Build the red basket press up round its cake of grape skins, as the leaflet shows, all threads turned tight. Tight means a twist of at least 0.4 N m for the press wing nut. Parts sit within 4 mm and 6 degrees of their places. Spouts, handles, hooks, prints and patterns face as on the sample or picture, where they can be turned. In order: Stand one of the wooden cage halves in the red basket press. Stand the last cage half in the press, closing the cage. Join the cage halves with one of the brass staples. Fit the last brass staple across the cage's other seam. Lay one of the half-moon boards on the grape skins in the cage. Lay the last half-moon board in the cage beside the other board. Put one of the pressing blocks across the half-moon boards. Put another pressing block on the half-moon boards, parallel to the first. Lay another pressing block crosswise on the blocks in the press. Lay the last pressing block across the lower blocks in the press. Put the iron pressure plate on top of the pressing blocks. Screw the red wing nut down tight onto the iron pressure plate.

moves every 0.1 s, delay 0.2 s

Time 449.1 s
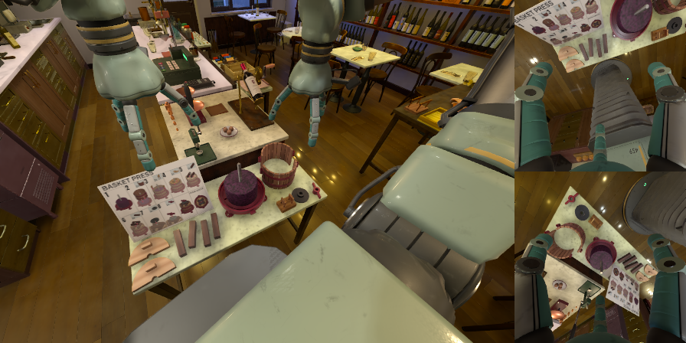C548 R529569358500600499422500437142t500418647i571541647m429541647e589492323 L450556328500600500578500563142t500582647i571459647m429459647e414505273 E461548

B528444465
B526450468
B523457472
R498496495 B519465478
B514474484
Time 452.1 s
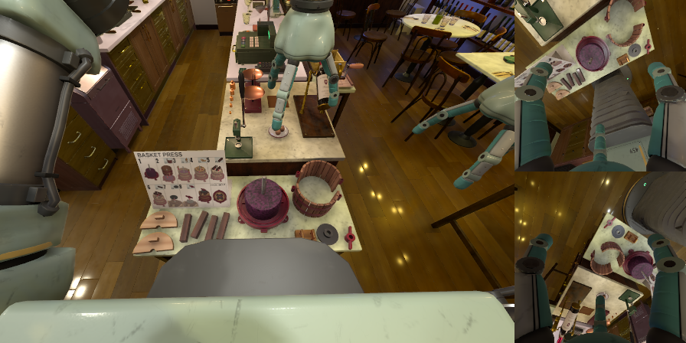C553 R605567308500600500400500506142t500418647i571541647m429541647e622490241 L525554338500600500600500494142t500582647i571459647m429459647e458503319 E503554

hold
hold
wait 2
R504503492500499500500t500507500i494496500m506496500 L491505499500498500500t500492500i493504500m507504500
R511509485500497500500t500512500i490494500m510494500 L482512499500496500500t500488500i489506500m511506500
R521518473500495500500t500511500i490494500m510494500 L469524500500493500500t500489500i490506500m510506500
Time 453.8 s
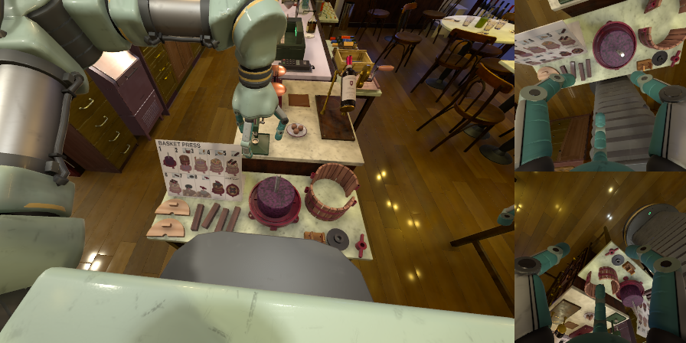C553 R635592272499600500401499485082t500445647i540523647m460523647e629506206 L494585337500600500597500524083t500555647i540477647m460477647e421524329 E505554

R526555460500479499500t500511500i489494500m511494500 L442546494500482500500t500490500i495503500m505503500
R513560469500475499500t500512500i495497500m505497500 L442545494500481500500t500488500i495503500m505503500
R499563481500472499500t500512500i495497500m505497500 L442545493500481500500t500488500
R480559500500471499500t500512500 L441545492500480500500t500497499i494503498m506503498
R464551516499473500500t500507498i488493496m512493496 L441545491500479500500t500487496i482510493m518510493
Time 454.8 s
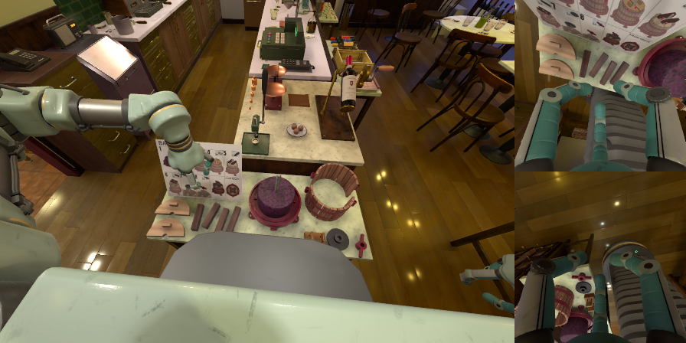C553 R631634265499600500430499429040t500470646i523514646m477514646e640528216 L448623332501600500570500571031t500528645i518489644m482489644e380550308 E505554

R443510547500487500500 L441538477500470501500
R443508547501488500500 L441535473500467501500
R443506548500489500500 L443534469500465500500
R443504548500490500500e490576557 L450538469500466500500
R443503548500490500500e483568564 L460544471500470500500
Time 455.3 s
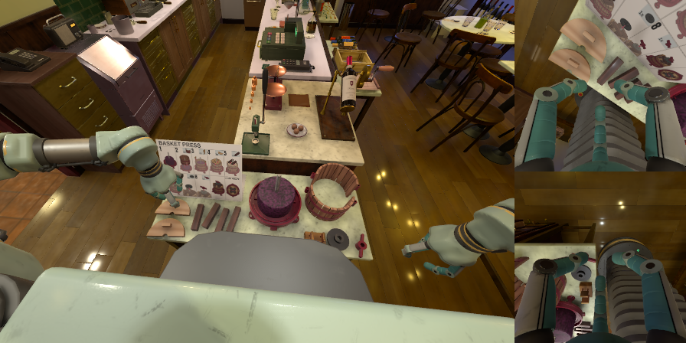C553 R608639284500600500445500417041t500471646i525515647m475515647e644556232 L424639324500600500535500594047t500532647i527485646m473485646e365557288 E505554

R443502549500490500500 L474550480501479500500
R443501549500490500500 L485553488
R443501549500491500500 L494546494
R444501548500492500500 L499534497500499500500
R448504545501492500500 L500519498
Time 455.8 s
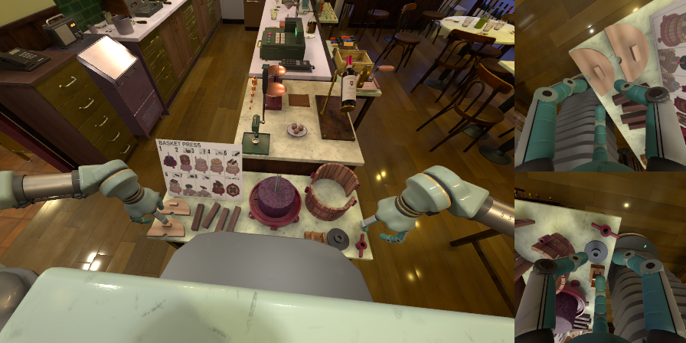C553 R586641304500600500457500410041t500471646i525515647m475515647e636579259 L411658316501600500503500600047t500532647i527484646m473484646e362563280 E505554

R453507540501493500500
R466511529501495500500e472508540
R478513519
R490510509
R496506503500499500500
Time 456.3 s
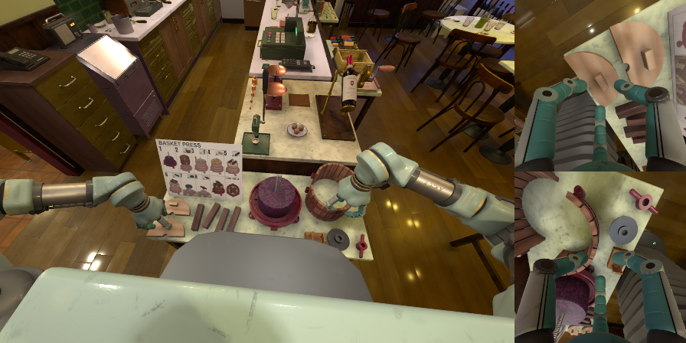C554 R567644321500600500466500406041t500471646i525515647m475515647e623586279 L411665315501600500502500600047t500532647i527484646m473484646e364565281 E505554

hold
R500500499
hold
hold
hold
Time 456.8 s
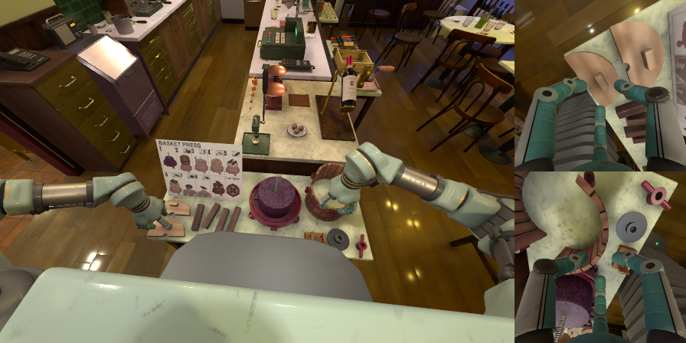C553 R565646322500600500467500406041t500471646i525515647m475515647e622587281 L411665315501600500502500600047t500532647i527484646m473484646e364566281 E505554

hold
R501498498 L501498499
L501497499
R501498498
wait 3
R501505499
R501511499
R501519498
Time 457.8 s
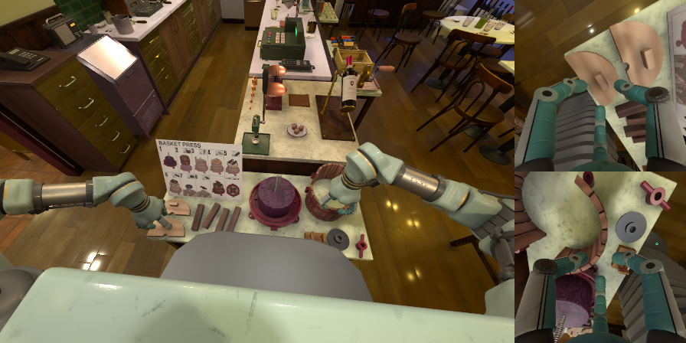C553 R565646322500600500467500406041t500471646i525515647m475515647e622587280 L411664315501600500502500600047t500532647i527484646m473484646e364565281 E505554

R501524498
R501523498
R501518499
R500511499
R500505499
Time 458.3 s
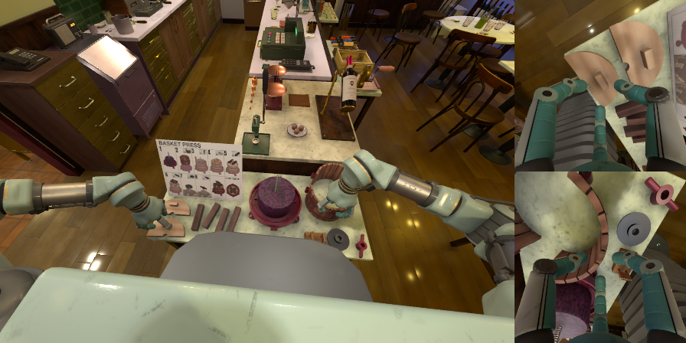C553 R566654322500600500467500406041t500471646i525515647m475515647e621591278 L411664315501600500502500600047t500532647i527484646m473484646e364565281 E505554

hold
hold
hold
Rt500509500i492495500m508495500
Rt500515501i490494500m510494500
Rt500515501i490494500m510494500
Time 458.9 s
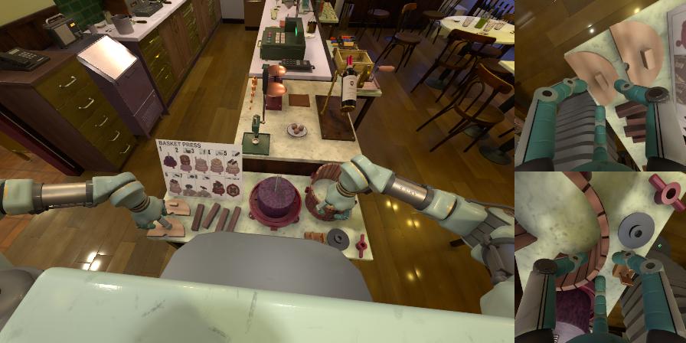C553 R566656322500600500467500406041t500471646i525515647m475515647e620592278 L411664315501600500502500600047t500532647i527484646m473484646e364565281 E505554

Rt500518497
Rt500514496
Rt500520492
Rt500523488i498498499m502497499
Rt500524486i497495498m503495498
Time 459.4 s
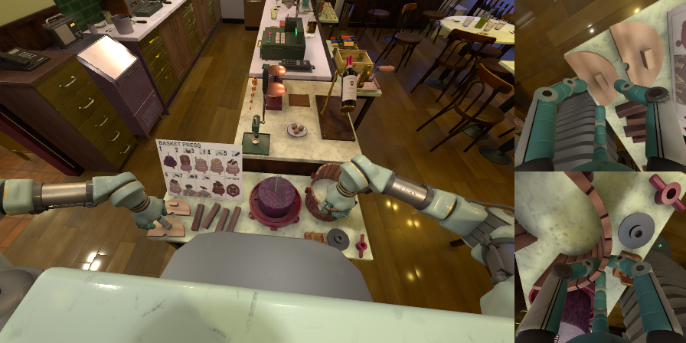C554 R566656322500600500467500406013t500491646i514510647m486510647e620592278 L411664315501600500502500600047t500532647i527484646m473484646e363565281 E505554

Rt500524484i497490497m503490497
Rt500523483i496484495m504484495
Rt500521483i495479493m505480493
Rt500520483i493478492m507478492
hold
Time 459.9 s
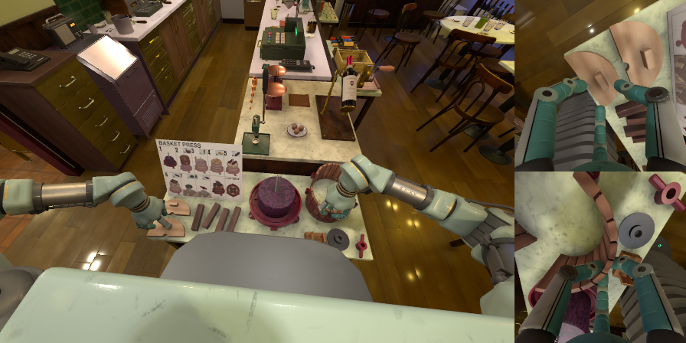C553 R566656322500600500467500406011t500497645i514513647m486513647e620592278 L411664315501600500502500600047t500532647i527484646m473484646e363565281 E505554

hold
hold
hold
R500497500
hold
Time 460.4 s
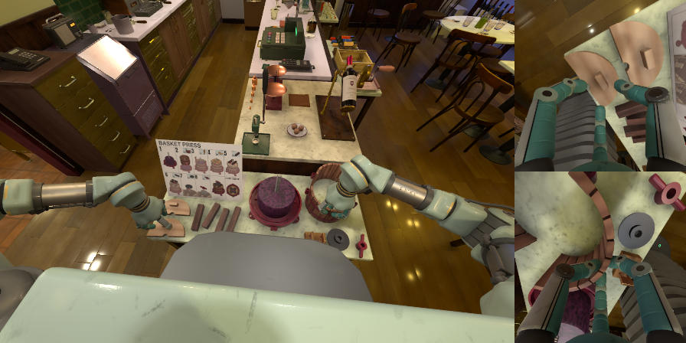C553 R565656322500600500467500406011t500493645i514510647m486509647e620592278 L411664315501600500502500600047t500532647i527484646m473484646e363565281 E505554

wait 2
R500489499
R500479499
R500462499
R500449499
R498436498
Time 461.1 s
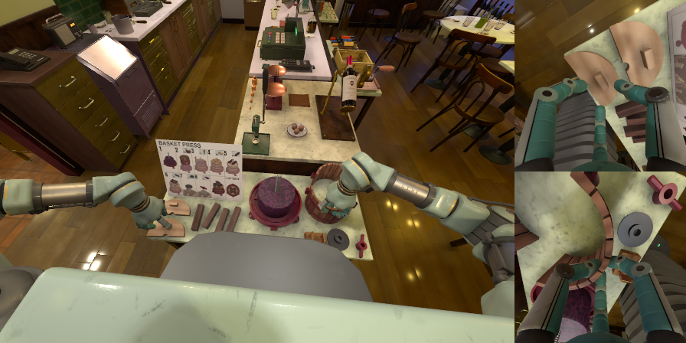C554 R565651322500600500467500406011t500493645i514509647m486509647e621589279 L411664315501600500502500600047t500532647i527484646m473484646e363565281 E505554

R494431495
R485433488501498500500
R475439481501496500500 L500499499
R462452473502494500500
R451464469502492499500e472484539
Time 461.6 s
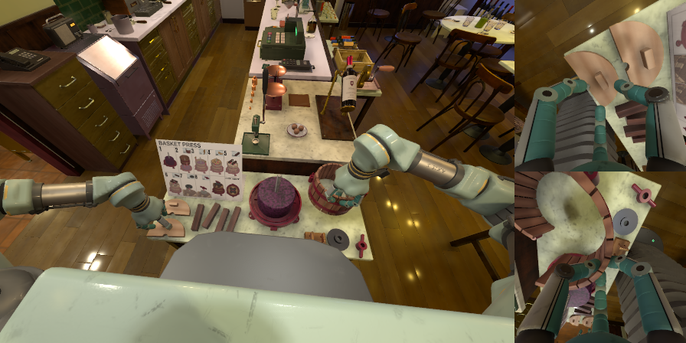C554 R561627319500600501468500405011t500493645i514509647m486509647e623577286 L411664315501600500502500600047t500532647i527484646m473484646e363565281 E505554

R443475470502491499500e460488546
R438480475502490499500e450485551
R435482484502490499500e440486552
R433485493503490499500e434483550
R434496500503491500500e434487542
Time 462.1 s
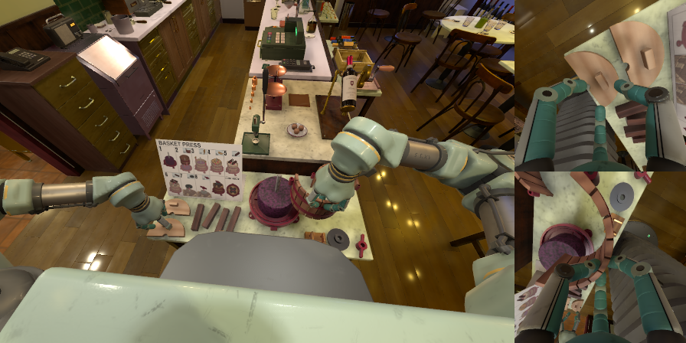C554 R539616309501600503480503402011t500493646i514509647m486509647e607571304 L411664315501600500502500600047t500532647i527484646m473484646e364565281 E505554

R438510504502492500500
R453530504502494500500
R469547503501496500500e472522506
R485554501e488524498
R495551500e497518496
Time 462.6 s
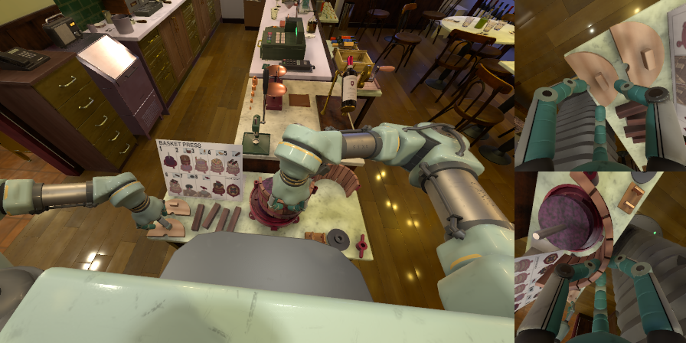C554 R517622311502600506491506401011t500493646i514509647m486509647e585571316 L411665315501600500502500600047t500532647i527484646m473484646e364565281 E505554

R500539499e500512496
R501527499e501510496
R501514499
hold
hold
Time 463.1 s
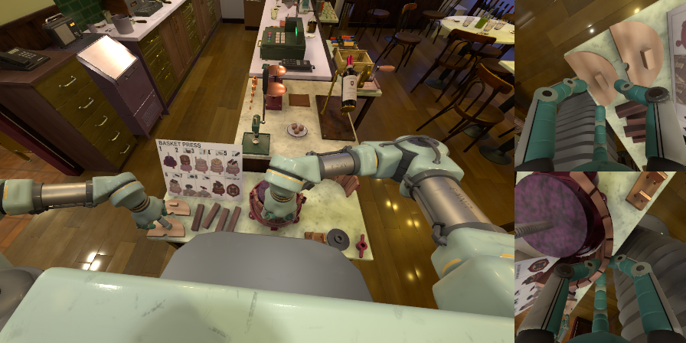C554 R515638311501600506491506401011t500493646i514509647m486509647e584577314 L411665315501600500502500600047t500532647i527484646m473484646e364565281 E505554

R501498499501500500500
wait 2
R501499503501499500500
R502500508502499500500
R502502513502499499500
R501504515502499498500
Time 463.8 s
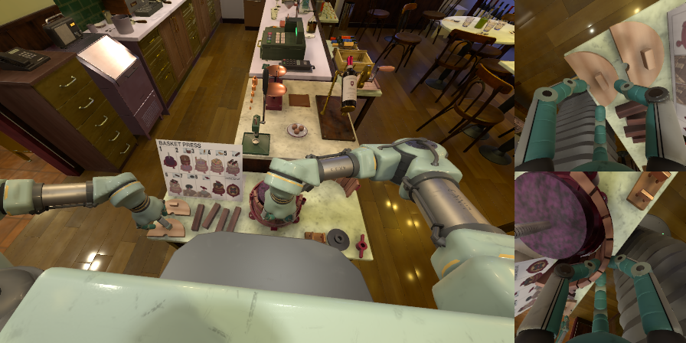C554 R515639311501600506492506401011t500493646i514509647m486509647e584578314 L411665315501600500502500600047t500532647i527484646m473484646e364565281 E505554

R500505514
R500506511501500498500
R501506507
R501507504e498499501
R501505503e499496502
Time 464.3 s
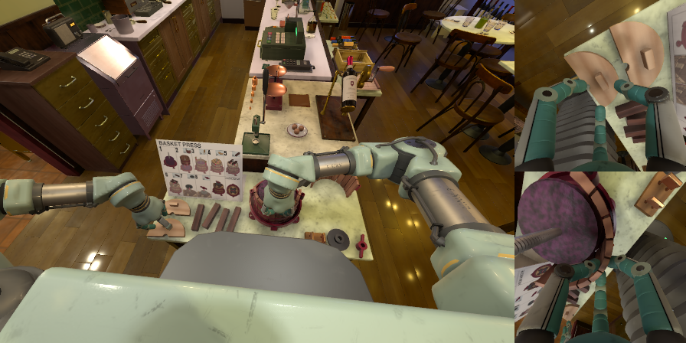C554 R515642317504600508493508401011t500493646i514509647m486509647e583578314 L411665315501600500502500600047t500532647i527484646m473484646e364565281 E505554

R501503504e498494503
Re498496502
R500500501
R499499500
hold
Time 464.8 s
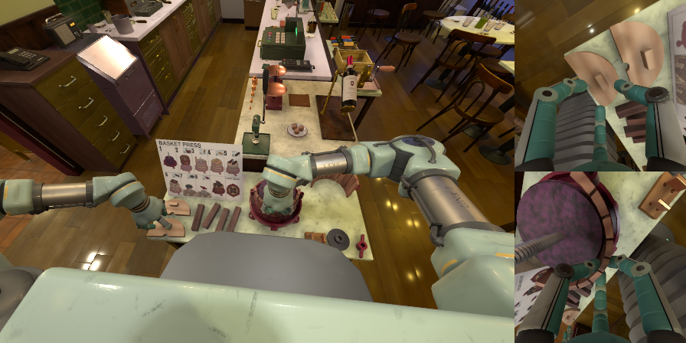C554 R516644319504600508493508401011t500493646i514509647m486509647e583576315 L411664315501600500502500600047t500532647i527484646m473484646e364565281 E505554

R500500499501500502500
R502500499
R503501498501500503500
R504501498
hold
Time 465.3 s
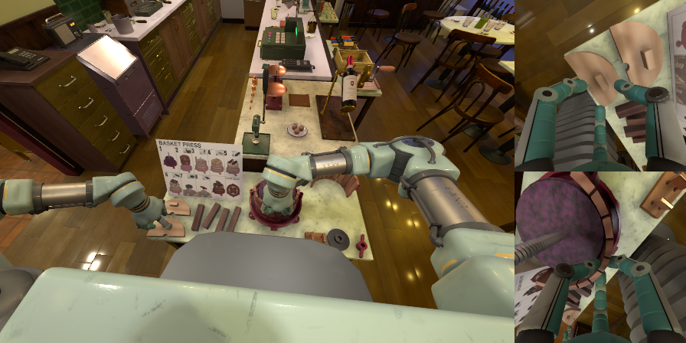C554 R515645319502600508492508401011t500493646i514509647m486509647e584577314 L411665315501600500502500600047t500532647i527484646m473484646e364565281 E505554

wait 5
R501498499
hold
hold
R501499499500500500500t500513492i500499500m500499500
R501498499t500499500i499500500m501500500
Rt500498500i501500500m499500500
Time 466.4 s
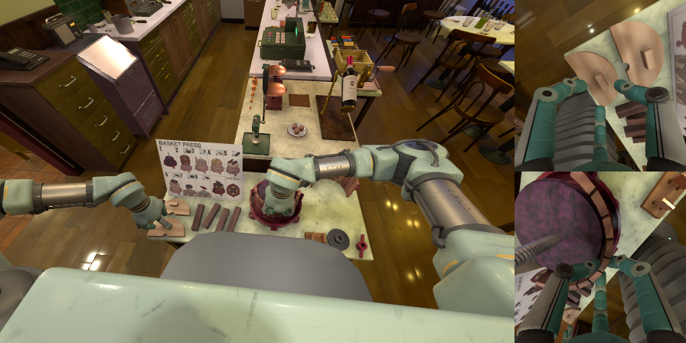C554 R516646319501600508492508401011t500493646i514510647m486509647e585578313 L411665315501600500502500600047t500532647i527484646m473484646e364565281 E505554

R501496499t500497500i503500500m497500500
R501489499t500497500i504501500m496501500
R504480498t500489500i508503500m492503500
R518473494500503500500t500483500i512505499m488505499
R535472490500506501500t500486500i509503499m491504499
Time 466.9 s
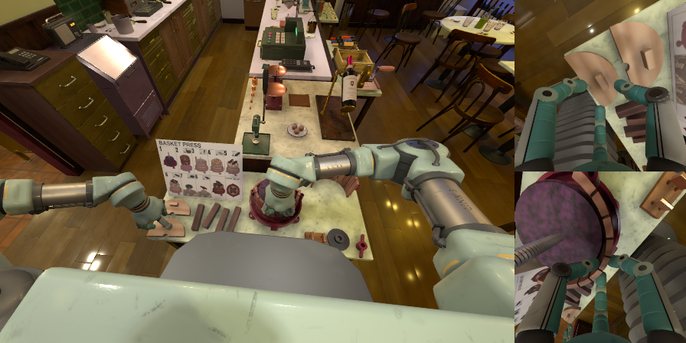C554 R516643319501600508492508401021t500487646i518512647m482512647e585576314 L411665315501600500502500600047t500532647i527484646m473484646e364565281 E505554

R552479488499509501500i503501500m497501500
R563489490499510501500t500497501
R567497502498512501500i499499500
R567501514498514501500
R563502528498515501500
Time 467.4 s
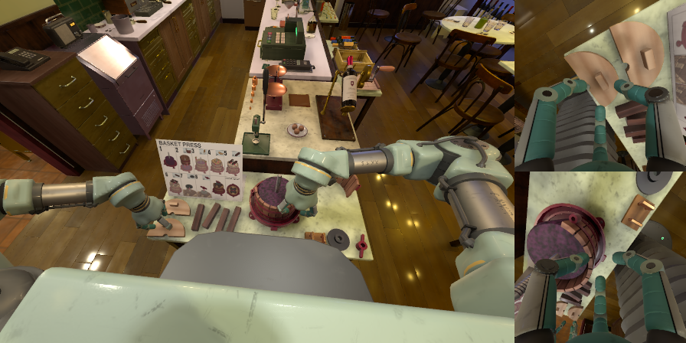C553 R535636316501600507481507402040t500472647i525515647m475515647e604571306 L411664315501600500502500600047t500532647i527484646m473484646e364565281 E505554

R559502537499516501500
R556502544499516501500
R553502548499516501500
R551502550499516501500
R550502551499515501500
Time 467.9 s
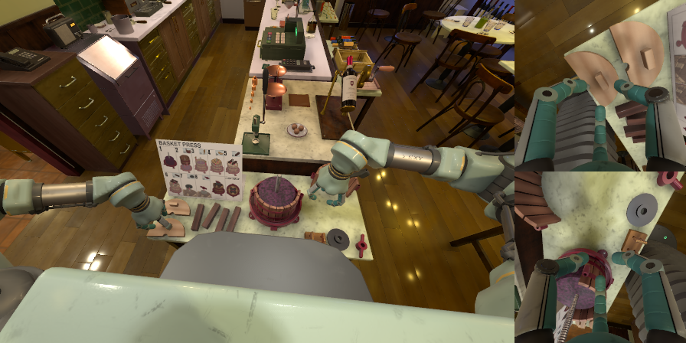C553 R561638333500600504458504409040t500472647i525514647m476514647e619569293 L411664315501600500502500600047t500532647i527484646m473484646e364565281 E505554

R549502552499515500500
R549502552499515500500
R548502552499516500500
R548504551499516500500
R545507548499514500500
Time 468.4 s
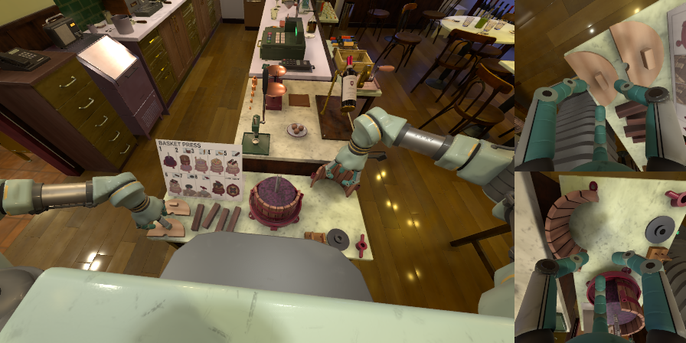C554 R578639352500600502442501419040t500472647i525514647m476514647e619567294 L411664315501600500502500600047t500532647i527484646m473484646e363565281 E505554

R539511542500512500500
R527515528500508500500
R515517515
R506513505
R502507500
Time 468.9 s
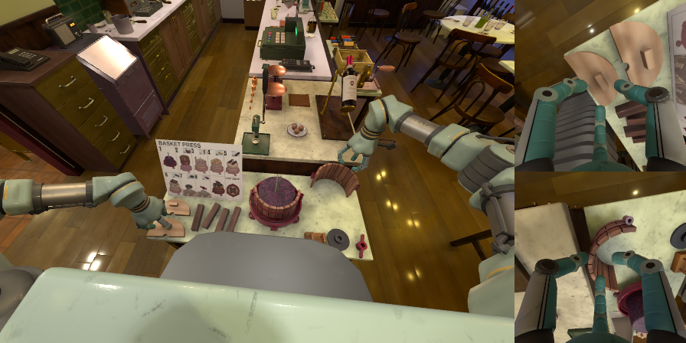C554 R592644367500600500430500429040t500472647i525514647m476514647e611569300 L411664314501600500502500600047t500532647i527484646m473484646e363565281 E505554

hold
hold
hold
R500505499500501500500
R500511499
R500519499
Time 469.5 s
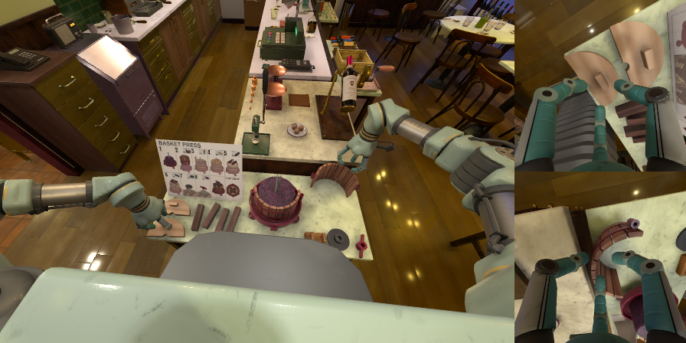C554 R593646367500600500430500429040t500472647i525514647m476514647e611571300 L411664315501600500502500600047t500532647i527484646m473484646e363565281 E505554

R500523499
R500523498
R501518498
R501511498
hold
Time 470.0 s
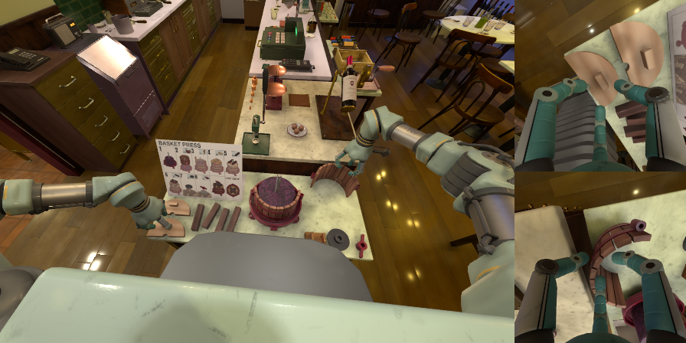C554 R593654367500600500429500429040t500472647i525514647m476514647e608576301 L411664315501600500502500600047t500532647i527484646m473484646e363565281 E505554

R500500499
hold
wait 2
Rt500511500i492496500m508495500
Rt500517499
Rt500518498i493496500
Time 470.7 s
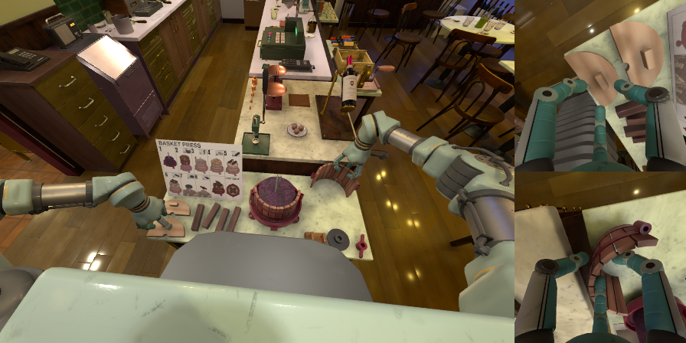C554 R593656367500600500429500429037t500474647i524513647m477514647e608576301 L411664315501600500502500600047t500532647i527484646m473484646e363565281 E505554

Rt500518496
Rt500521492
Rt500522490i498497499m502498498
Rt500524487i498494498m502494497
Rt500525484i497488497m503489496
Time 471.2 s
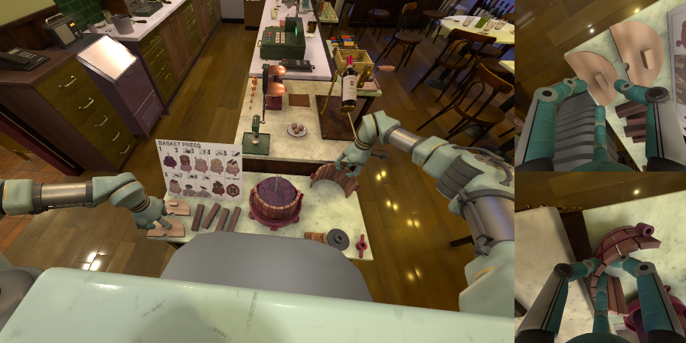C554 R593656367500600500429500429018t500493646i517514647m483514648e608576301 L411664314501600500502500600047t500532647i527484646m473484646e363565281 E505554

Rt500526481i497482496m503484495
Ri496480495m505480494
Ri493478494m507478494
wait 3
R500490499
R499479499
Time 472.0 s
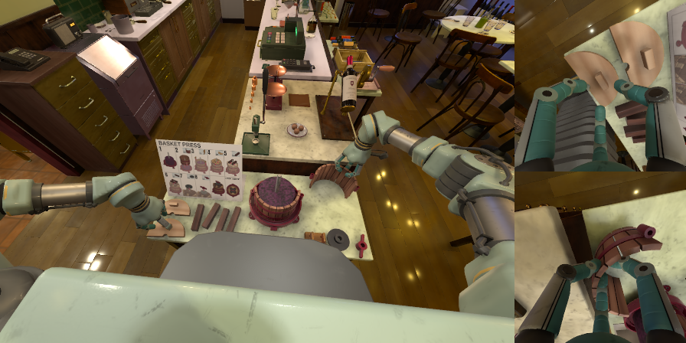C554 R593656367500600500429500429016t500494646i516514647m483513647e608576301 L411664314501600500502500600047t500532647i527484646m473484646e363565281 E505554

R494462499
R486449498500498500500
R472443497500497501500i501494498m500494498
R459442496499495501500i501490497m500491497
R448446495499494501500i501486496m500486495
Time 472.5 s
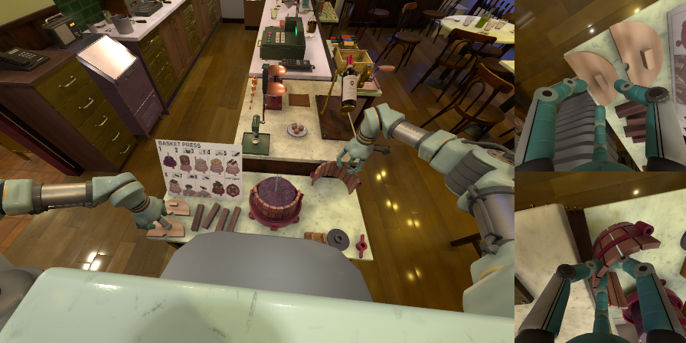C554 R590645367500600500430501429016t500494646i516514648m483514648e611569301 L411664314501600500502500600047t500532647i527484646m473484646e363565280 E505554

R443450495499494501500i499481495m502481494
R441453495498494501500i496480494m505479493
R441454495498494501500i493479493m507478492
R441453495498493502500
R441453495499493502500
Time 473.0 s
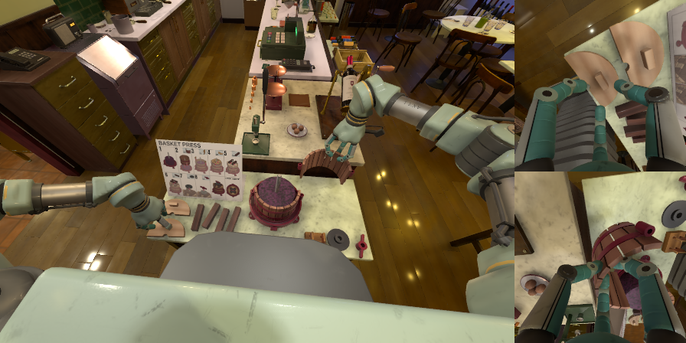C554 R569625366500600499436499424017t500497644i516516646m484517646e606558307 L411664314501600500502500600047t500532647i527484646m473484646e363565280 E505554

R441453495499493502500
R440455495499493501500
R438465495498493501500
R439480495498493501500
R452510496
